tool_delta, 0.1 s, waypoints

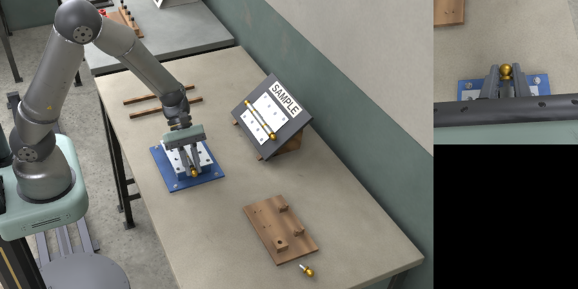R -59 979 961, 27 71 -65, -92 0 -39, 19. Base. Camera 1037, 0 68 74, 100 -1 0

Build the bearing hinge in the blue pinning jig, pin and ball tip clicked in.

R488500488500498500481 B500501500
